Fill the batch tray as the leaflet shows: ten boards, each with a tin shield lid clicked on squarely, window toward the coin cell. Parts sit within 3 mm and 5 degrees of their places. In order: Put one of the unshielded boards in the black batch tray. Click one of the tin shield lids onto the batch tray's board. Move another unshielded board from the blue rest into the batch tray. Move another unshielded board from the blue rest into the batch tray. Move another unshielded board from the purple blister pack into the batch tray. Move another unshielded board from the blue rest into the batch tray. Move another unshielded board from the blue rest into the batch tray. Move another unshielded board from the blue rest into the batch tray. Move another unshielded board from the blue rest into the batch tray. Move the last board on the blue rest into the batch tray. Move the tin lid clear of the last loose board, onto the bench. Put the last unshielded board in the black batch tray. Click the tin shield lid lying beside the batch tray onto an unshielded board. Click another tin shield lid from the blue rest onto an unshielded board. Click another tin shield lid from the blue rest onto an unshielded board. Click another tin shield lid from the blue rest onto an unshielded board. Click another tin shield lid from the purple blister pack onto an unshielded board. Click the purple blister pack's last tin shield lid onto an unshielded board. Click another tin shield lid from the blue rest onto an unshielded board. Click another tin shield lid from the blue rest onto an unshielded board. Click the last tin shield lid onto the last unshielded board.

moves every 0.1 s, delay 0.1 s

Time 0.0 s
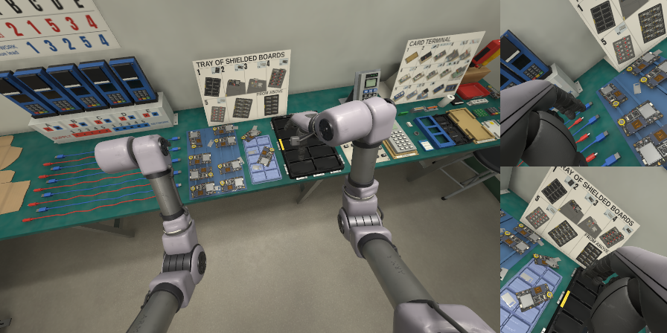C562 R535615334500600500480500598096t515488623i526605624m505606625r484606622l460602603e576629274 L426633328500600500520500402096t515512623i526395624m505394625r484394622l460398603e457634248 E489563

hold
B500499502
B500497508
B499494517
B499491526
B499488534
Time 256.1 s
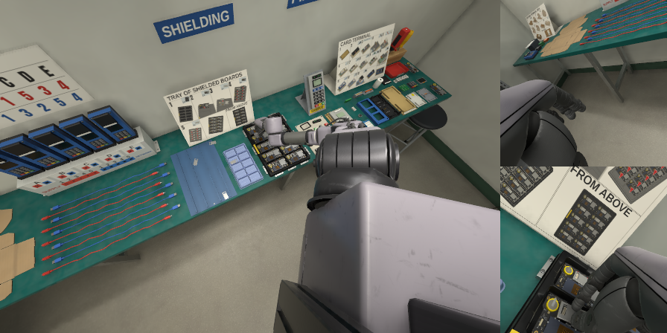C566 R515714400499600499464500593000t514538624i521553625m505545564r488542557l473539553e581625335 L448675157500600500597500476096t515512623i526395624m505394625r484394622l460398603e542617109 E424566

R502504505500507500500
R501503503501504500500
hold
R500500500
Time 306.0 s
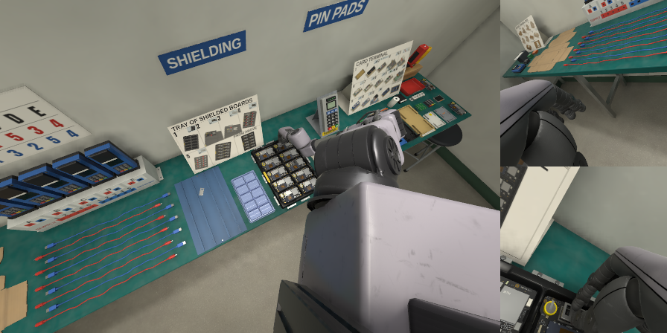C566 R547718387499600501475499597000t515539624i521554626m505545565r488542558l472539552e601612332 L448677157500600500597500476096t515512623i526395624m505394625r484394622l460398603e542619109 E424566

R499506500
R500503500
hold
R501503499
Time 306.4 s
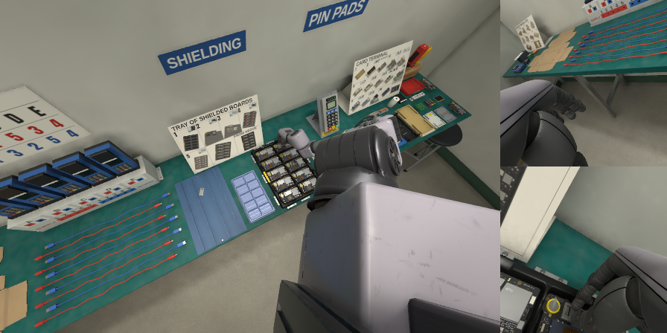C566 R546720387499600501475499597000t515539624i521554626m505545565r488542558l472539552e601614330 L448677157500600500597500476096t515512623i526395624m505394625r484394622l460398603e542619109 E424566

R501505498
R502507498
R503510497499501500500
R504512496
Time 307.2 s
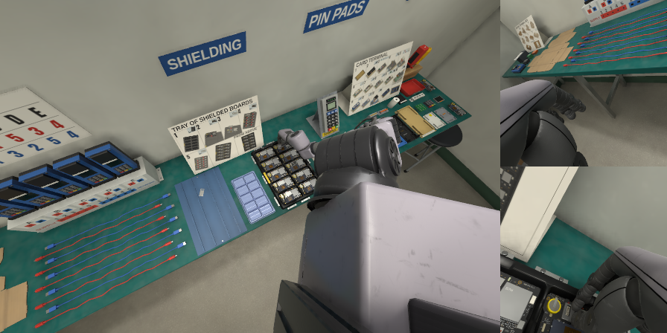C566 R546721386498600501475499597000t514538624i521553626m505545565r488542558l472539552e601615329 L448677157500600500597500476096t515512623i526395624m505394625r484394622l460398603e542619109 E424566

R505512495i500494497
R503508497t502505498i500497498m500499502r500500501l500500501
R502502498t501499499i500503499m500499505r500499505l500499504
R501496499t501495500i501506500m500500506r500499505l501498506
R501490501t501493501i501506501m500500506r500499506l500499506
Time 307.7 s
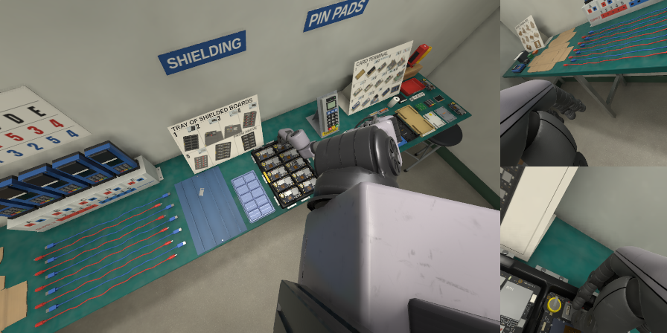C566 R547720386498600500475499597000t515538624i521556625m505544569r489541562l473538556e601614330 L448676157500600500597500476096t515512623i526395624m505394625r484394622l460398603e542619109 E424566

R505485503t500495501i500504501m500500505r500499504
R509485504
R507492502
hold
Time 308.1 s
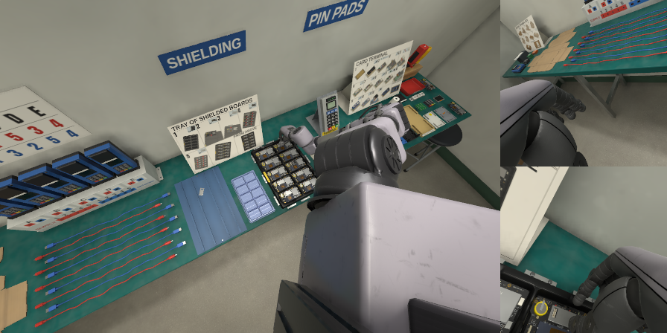C566 R549714387499600500476499597004t515533625i522560626m505544574r489540566l473538560e603606336 L449676157500600500597500476096t515512623i526395624m505394625r484394622l460398603e542619109 E424566

R500500499
hold
hold
R496493498500499500500
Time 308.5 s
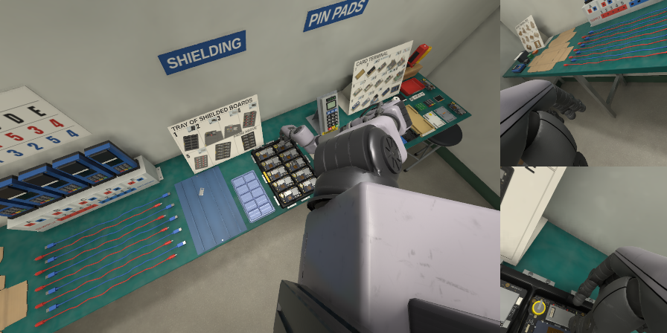C566 R549714387499600500476499597004t515533625i522560626m505544574r489540566l473538560e603606336 L448676157500600500597500476096t515512623i526395624m505394625r484394622l460398603e542619109 E424566

R490486494500497500500
R476488486500493500500
R462494476500489500500
R453497470500487500500
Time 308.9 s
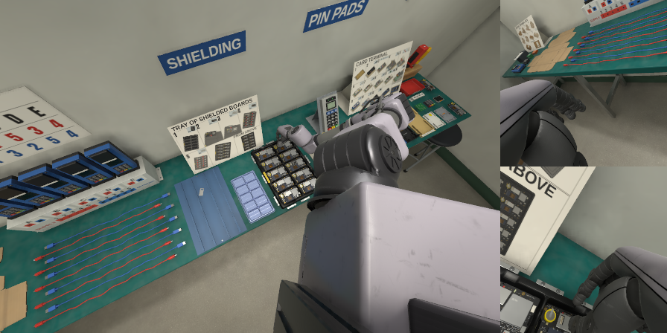C566 R540710381499600500466499594004t515533625i522560626m505544574r489540566l473538560e602604337 L448677157500600500597500476096t515512623i526395624m505394625r484394622l460398603e542619109 E424566

R452498470500487500500
R453498471500487500500
R452499470500486500500
R451500469500486500500
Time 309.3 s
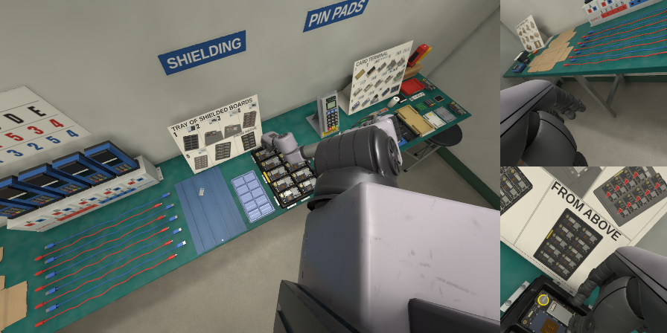C566 R519709368499600500448499586004t515533625i522560626m505544574r489540566l473538560e600618328 L448676157500600500597500476096t515512623i526395624m505394625r484394622l460398603e542619109 E424566

R452500470500486500500
R452500470500486500500
R453500471500486499500
R451500470500486500500
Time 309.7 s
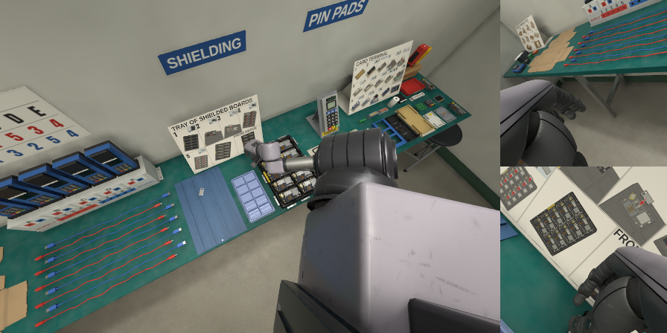C566 R498709355499600500432499573004t515533625i522560626m505544574r489540566l473538560e590635314 L449677157500600500597500476096t515512623i526395624m505394625r484394622l460398603e542619109 E424566

R453500471500486500500
R452501470500486500500
R452501470500486500500
R452502470500486500500
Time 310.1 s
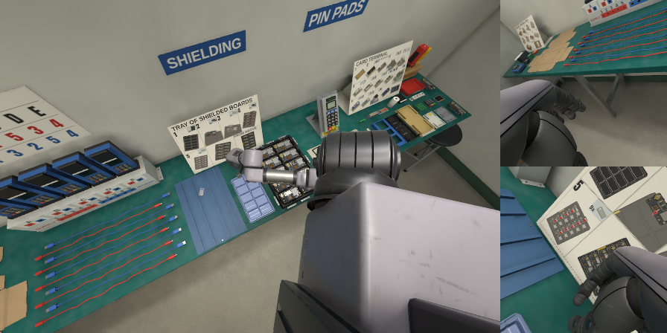C566 R478709342499600500418499558004t515533625i522560626m505544574r489540566l473538560e573647300 L448676157500600500597500476096t515512623i526395624m505394625r484394622l460398603e542619109 E424566

R453502470500487500500
R453502471500487500500
R452503470500486500500
R453504472500487500500
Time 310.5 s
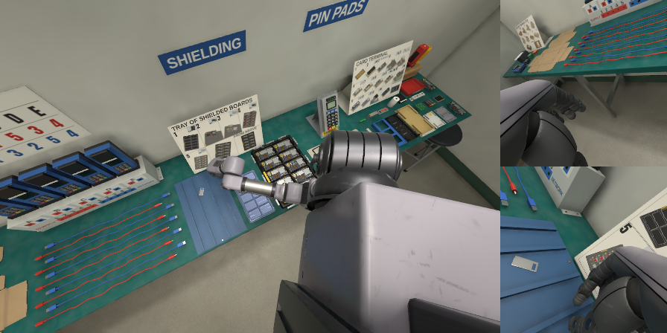C566 R457711329500600500408500540004t515533625i522560626m505544574r489540566l473538560e554653289 L448676157500600500597500476096t515512623i526395624m505394625r484394622l460398603e542619109 E424566

R456504473500488500500
R465505478500490500500
R476506485500493500500
R489505493
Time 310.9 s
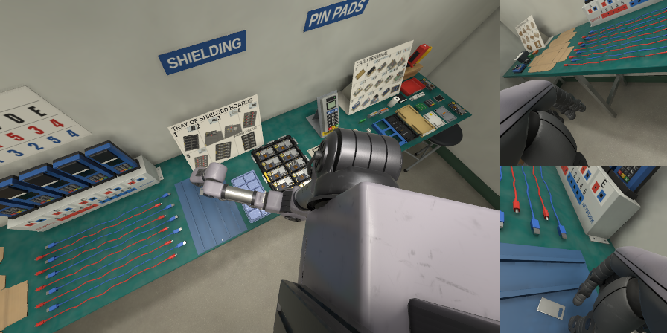C566 R442713320500600501403500526004t515533625i522560626m505544574r489540566l473538560e539653283 L448676157500600500597500476096t515512623i526395624m505394625r484394622l460398603e542619109 E424566

R498502498500499500500
R501500500
hold
hold
hold
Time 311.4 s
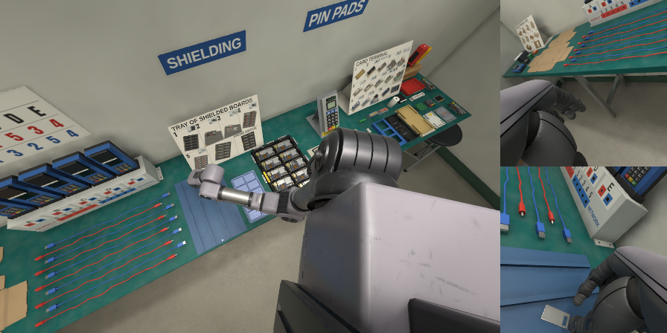C566 R441713319500600501403500525004t515533625i522560626m505544574r489540566l473538560e538653283 L448677157500600500597500476096t515512623i526395624m505394625r484394622l460398603e542619109 E424566

R500506498499500500500
R499512496
R499516494
R499516495
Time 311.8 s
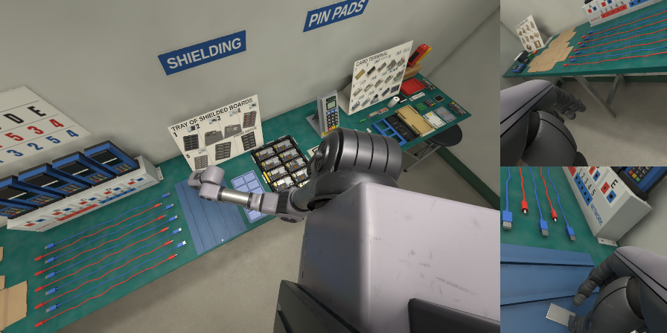C566 R441717318500600500403500525004t515533625i522560626m505544574r489540566l473538560e537653282 L448677157500600500597500476096t515512623i526395624m505394625r484394622l460398603e542619109 E424566

R500514497
R500509499
R500504500
R500502500
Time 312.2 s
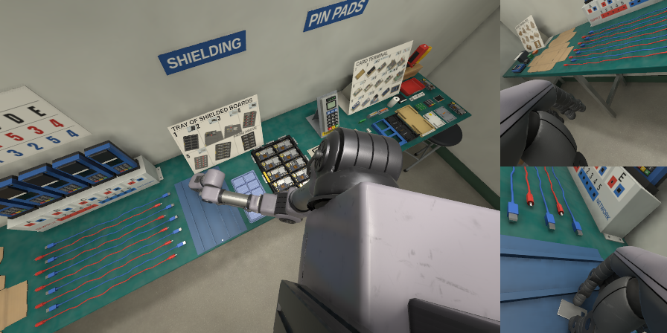C566 R441721317500600500403500525004t515532625i522559626m505544574r489540566l473538560e537653282 L448677157500600500597500476096t515512623i526395624m505394625r484394622l460398603e542619109 E424566

Rt500503500i500498500
Rt500506500i500495500
Rt500507500
Rt500508499i499494500
Rt500510499i500494500
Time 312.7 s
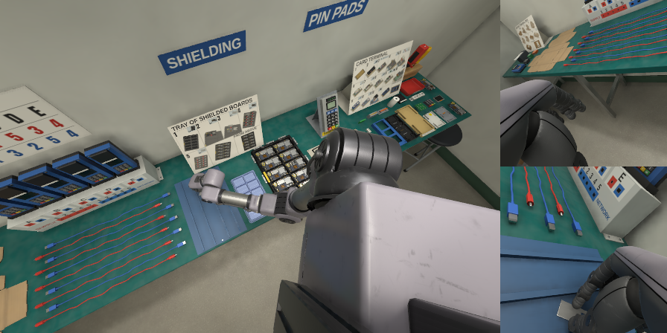C566 R441721317500600500403500525001t515533626i521555626m505544574r489540566l473538560e536653282 L448677157500600500597500476096t515512623i526395624m505394625r484394622l460398603e542619109 E424566

Rt500508498i500497499
Rt501510497i499492497m500500498r500500499l500500498
Rt501511497i499492497m500500497r500500497
R501501500m500500497l500500497
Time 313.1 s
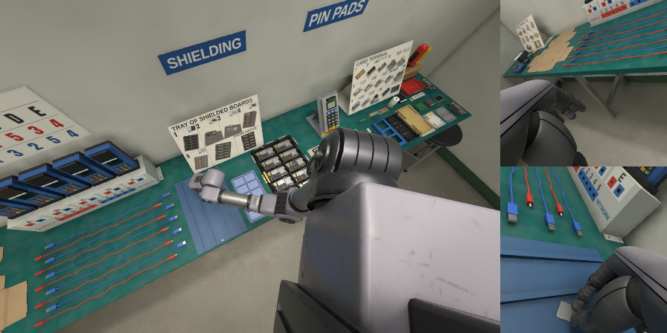C566 R441721317500600500403500525000t515539625i521553626m505544572r489540564l473538558e536653282 L448677157500600500597500476096t515512623i526395624m505394625r484394622l460398603e542619109 E424566

R501498500m500500497r500500497
R501493500m500500497r500500497l500500498
R500486500
R500483500m500500497r500500497l500500498
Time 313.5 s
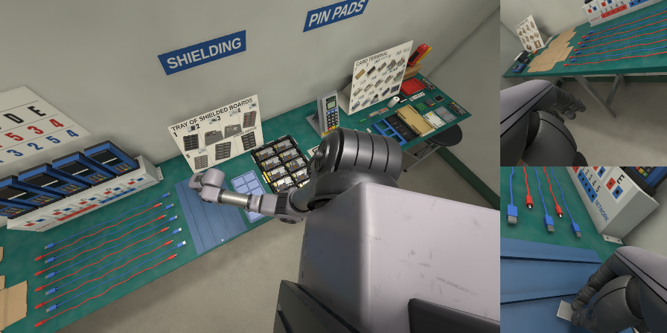C566 R441718317500600500403500525000t514540625i521553626m505544569r489540561l473538556e537653282 L448676157500600500597500476096t515512623i526395624m505394625r484394622l460398603e542619109 E424566

R500489500
Rm500500497r500501498l500501498
hold
hold
R506498502500497500500m500500499r500501499l500501498
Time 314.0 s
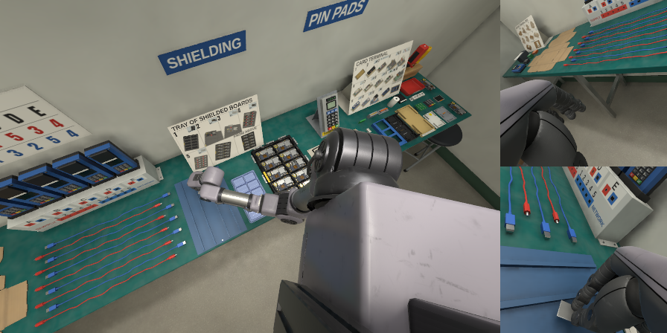C566 R441715317500600500403500525000t514540625i521553626m505544565r488541558l473539553e538653281 L448676157500600500597500476096t515512623i526395624m505394625r484394622l460398603e542619109 E424566

R513496504500494500500
R517496505500492500500
R519497506499490500500
R520498507499490500500
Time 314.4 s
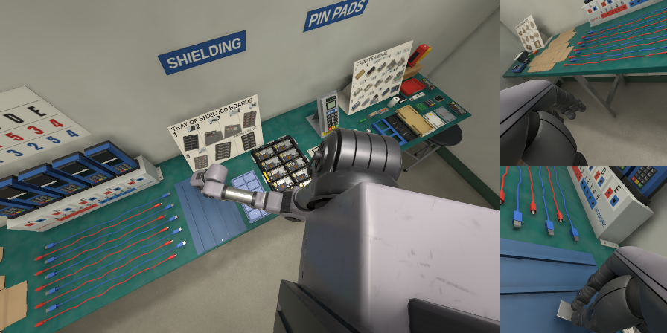C566 R446714318500600500401500516000t514540625i521553626m505544565r488542557l472540552e545653286 L448677157500600500597500476096t515512623i526395624m505394625r484394622l460398603e542619109 E424566

R520499507500490500500
R519499506500490500500
R519499506499490500500
R520499507499490500500
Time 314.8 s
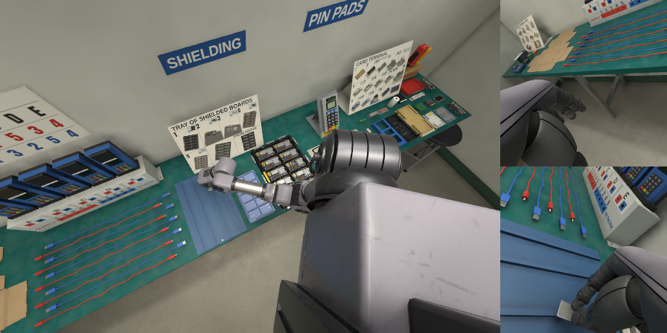C566 R455713321500600500400500501000t514540625i521553626m505544565r488542557l472540552e553653293 L448676157500600500597500476096t515512623i526395624m505394625r484394622l460398603e542619109 E424566

R520499507500490500500
R519500506500491500500
R519500506499491500500
R520499507499490500500
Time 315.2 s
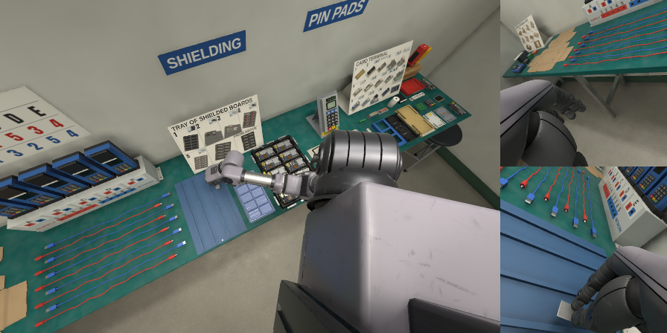C566 R463713324500600500401500487000t514540625i521553626m505544565r488542557l472540552e562650301 L448677157500600500597500476096t515512623i526395624m505394625r484394622l460398603e542619109 E424566

R520499507500490500500
R519500506500490500500
R519500506499490500500
R519499507500490500500
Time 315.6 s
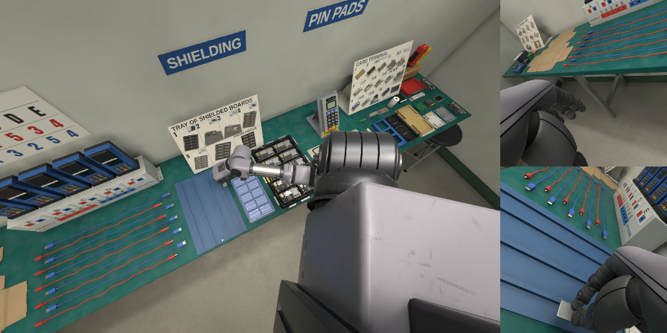C566 R472713327500600499404500472000t514540625i521553626m505544565r488542557l472540552e569646310 L448677157500600500597500476096t515512623i526395624m505394625r484394622l460398603e542619109 E424566

R519500507500491499500
R520500506499491499500
R519500506499490500500
R520500507500490500500
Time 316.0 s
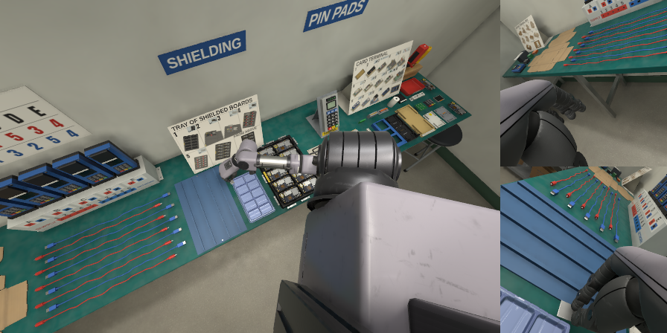C566 R480713330501600499409500458000t514540625i521553626m505544565r488542557l472540552e575640319 L448676157500600500597500476096t515512623i526395624m505394625r484394622l460398603e542619109 E424566

R520500506500490500500
R520500506500490500500
R519500507500490500500
R519500507499490500500
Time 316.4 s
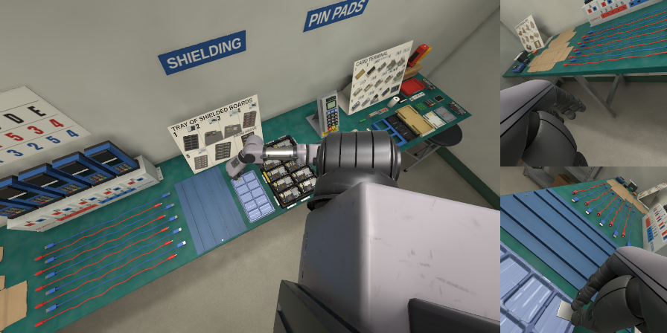C566 R489713332500600500417500445000t514540625i521553626m505544565r488542557l472540552e580633327 L448677157500600500597500476096t515512623i526395624m505394625r484394622l460398603e542619109 E424566

R519500506499491500500
R519500506500491500500
R519500506500490500500
R519500506499490500500
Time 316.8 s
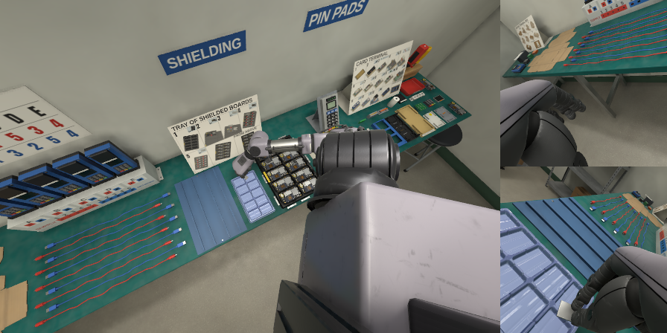C566 R497713335500600500425500433000t514540625i521553626m505544565r488542557l472540552e583626334 L448677157500600500597500476096t515512623i526395624m505394625r484394622l460398603e542619109 E424566

R520500507499490499500
R520500507500490499500
R519500506500491500500
R520501506500490500500
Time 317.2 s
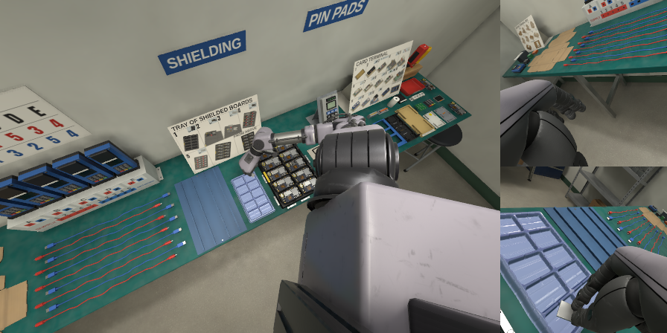C566 R505712338500600500436500423000t514540625i521553626m505544565r488542557l472540552e584620340 L448677157500600500597500476096t515512623i526395624m505394625r484394622l460398603e542619109 E424566

R520500507500490500500
R520500506499490500500
R520500506499490500500
R519501507500490499500
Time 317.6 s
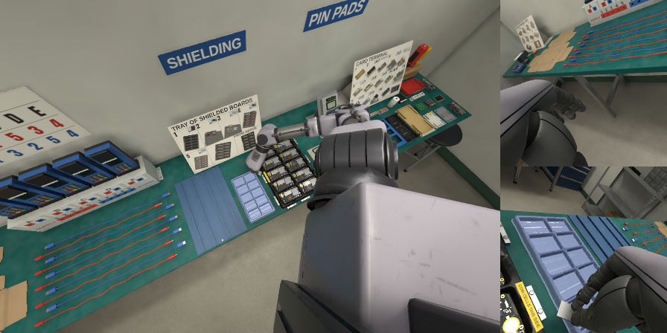C566 R514713341500600499448499415000t514540625i521553626m505544565r488542557l472540552e585614344 L448677157500600500597500476096t515512623i526395624m505394625r484394622l460398603e542619109 E424566

R520501507500490499500
R519500506500491500500
R520500506500490500500
R520501506500490500500
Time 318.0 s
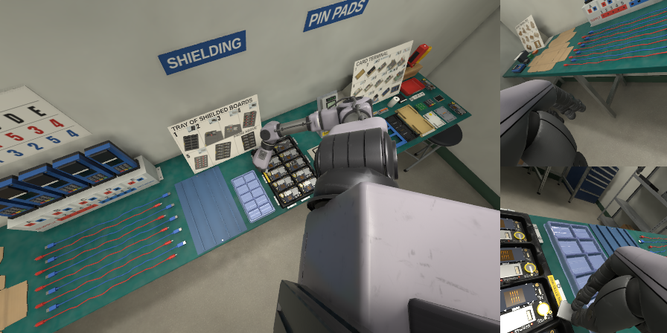C566 R523713344500600500461500408000t514540625i521553626m505544565r488542557l472540552e585610347 L448677157500600500597500476096t515512623i526395624m505394625r484394622l460398603e542619109 E424566

R519501506500490500500
R519500506500490499500
R520500507500490499500
R520501507500491500500
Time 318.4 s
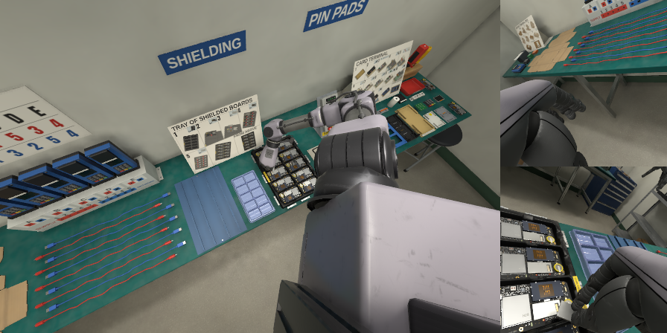C566 R531713346501600500475500403000t514540625i521553626m505544565r488542557l472540552e585607349 L448677157500600500597500476096t515512623i526395624m505394625r484394622l460398603e542619109 E424566

R520501506500491500500
R519501506500490499500
R519501506500490499500
R519501506499490500500
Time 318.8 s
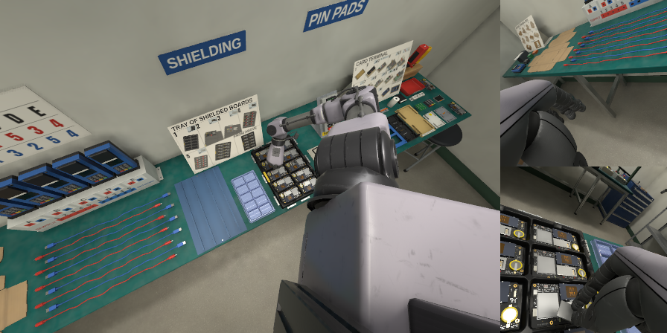C566 R539714349501600500490500401000t514540625i521553626m505544565r488542557l472540552e586605350 L448677157500600500597500476096t515512623i526395624m505394625r484394622l460398603e542619109 E424566

R520501506499490500500
R520501507500491500500
R520501507500490500500
R519502507500490500500
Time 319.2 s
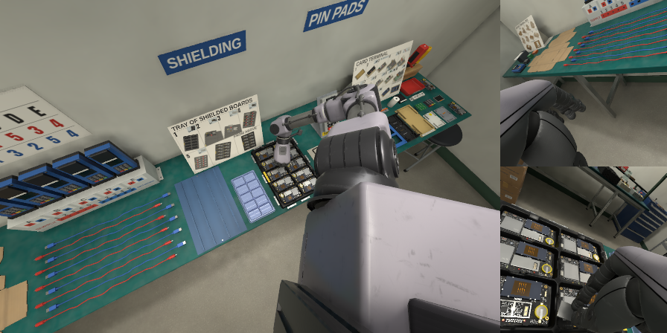C566 R548714352500600499504499400000t514540625i521553626m505544565r488542557l472540552e586604350 L448677157500600500597500476096t515512623i526395624m505394625r484394622l460398603e542619109 E424566

R519502506500490499500
R519502505500490499500
R519503506500491500500
R518504506500492500500
